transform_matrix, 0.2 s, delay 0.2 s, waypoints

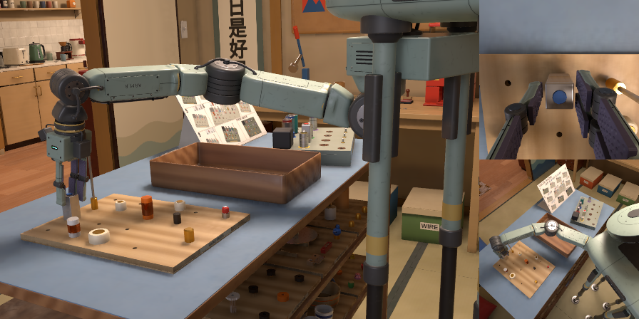R 601 596 74, 16 7 -99, 38 -92 0, 35. Base. Camera -557 1004 439, 77 -59 -25, -62 -78 -4
matrix: 0.910 0.384 0.158 0.601 0.379 -0.923 0.066 0.596 0.171 0.000 -0.985 0.074; gripper: 0.035
base: 0.000 0.000 0.000

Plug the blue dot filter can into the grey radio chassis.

matrix: 0.909 0.385 0.158 0.600 0.379 -0.923 0.067 0.595 0.172 -0.001 -0.985 0.067
